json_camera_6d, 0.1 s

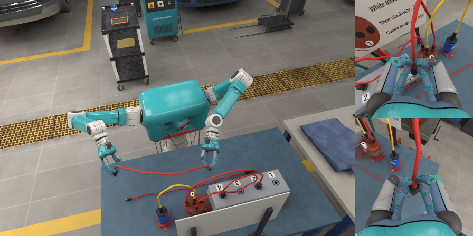R -281 238 1087, 45 89 -10, -86 46 24, 14, tips 0 -8 119, 10 0 120, 0 20 123, -19 0 122. L 145 224 1094, -14 96 -23, -90 -22 -37, 11, tips 0 9 120, 10 0 120, 0 -15 122, -15 0 122. Base. Camera 1213, -6 -69 -72
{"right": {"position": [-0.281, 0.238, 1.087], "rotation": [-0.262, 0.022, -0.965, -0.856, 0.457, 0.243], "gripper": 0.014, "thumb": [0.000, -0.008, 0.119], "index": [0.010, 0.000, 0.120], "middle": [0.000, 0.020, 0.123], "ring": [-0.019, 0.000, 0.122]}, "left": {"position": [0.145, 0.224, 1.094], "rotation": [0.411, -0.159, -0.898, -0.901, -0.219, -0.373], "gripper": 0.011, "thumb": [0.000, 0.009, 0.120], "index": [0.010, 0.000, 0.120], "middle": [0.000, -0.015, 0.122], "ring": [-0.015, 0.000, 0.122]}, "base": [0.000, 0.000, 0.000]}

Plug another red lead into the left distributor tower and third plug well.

{"right": {"position": [-0.257, 0.241, 1.089], "rotation": [-0.392, -0.017, -0.920, -0.810, 0.480, 0.336], "gripper": 0.000, "thumb": [0.000, 0.015, 0.101], "index": [-0.024, 0.000, 0.089], "middle": [0.000, -0.026, 0.085], "ring": [0.024, 0.000, 0.086]}, "left": {"position": [0.124, 0.255, 1.091], "rotation": [0.505, -0.244, -0.828, -0.856, -0.262, -0.445], "gripper": 0.000, "thumb": [0.000, -0.016, 0.100], "index": [-0.025, 0.000, 0.087], "middle": [0.000, 0.026, 0.085], "ring": [0.025, 0.000, 0.087]}, "base": [0.000, 0.000, 0.000]}
